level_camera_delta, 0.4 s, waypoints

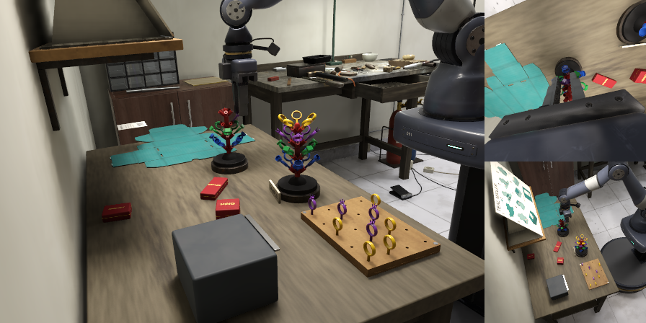R -15 207 882, -1 100 -1, 37 0 -93, 21. Base. Camera 1151, -2 36 93, 100 6 0

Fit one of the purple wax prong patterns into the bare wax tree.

R497504498500500500499
